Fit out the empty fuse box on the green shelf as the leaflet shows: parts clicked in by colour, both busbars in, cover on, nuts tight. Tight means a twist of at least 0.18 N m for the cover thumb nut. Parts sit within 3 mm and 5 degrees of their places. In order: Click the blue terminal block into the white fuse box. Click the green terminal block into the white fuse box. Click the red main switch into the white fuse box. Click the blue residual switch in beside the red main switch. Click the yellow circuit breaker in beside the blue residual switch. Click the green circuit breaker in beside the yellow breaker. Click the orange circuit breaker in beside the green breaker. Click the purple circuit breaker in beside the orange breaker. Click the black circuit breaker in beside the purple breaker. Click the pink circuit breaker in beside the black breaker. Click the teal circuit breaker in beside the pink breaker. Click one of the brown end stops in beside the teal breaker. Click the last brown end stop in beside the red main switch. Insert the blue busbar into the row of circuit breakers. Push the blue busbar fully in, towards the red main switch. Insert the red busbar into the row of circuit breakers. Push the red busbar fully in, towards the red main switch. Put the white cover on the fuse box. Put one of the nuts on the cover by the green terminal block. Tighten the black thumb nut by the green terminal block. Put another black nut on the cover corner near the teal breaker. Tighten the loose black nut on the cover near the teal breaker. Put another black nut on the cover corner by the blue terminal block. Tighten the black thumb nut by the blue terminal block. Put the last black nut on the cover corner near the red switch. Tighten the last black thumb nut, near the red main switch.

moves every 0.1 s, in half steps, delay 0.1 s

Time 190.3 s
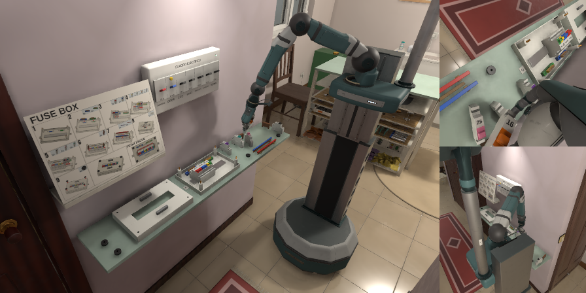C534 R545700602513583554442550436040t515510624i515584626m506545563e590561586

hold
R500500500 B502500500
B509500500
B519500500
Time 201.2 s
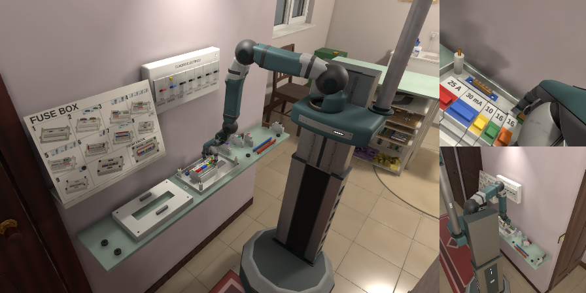C534 R492722542499597475426517565040t515509624i514582625m506545563e525581531

hold
hold
hold
R488512477t500525497
R488520477
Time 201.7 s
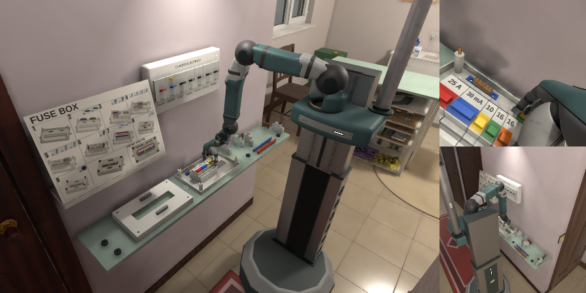C534 R492723542499597475426517565040t515509624i514582625m506545563e525582531

R490526476
R490530476
R490528476t502527497i503477497
hold
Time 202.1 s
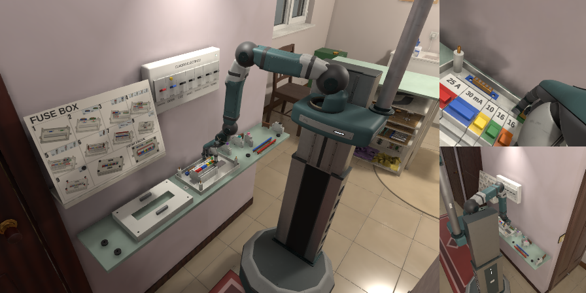C534 R492724542499597475426516565041t515506624i514580625m506545563e525583531

hold
R493518474
R493512474
R491506474
R491502474
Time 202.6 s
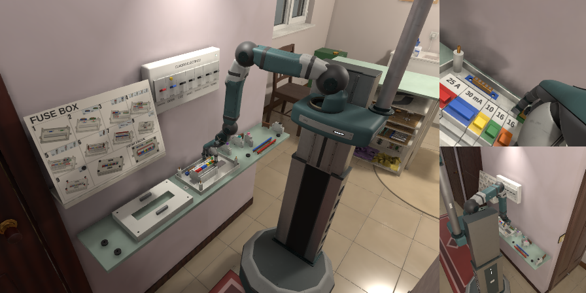C534 R492724542499597475426516565041t516507624i515580625m506545563e525583531

R489502473
R489500473i503475496
hold
R488500475
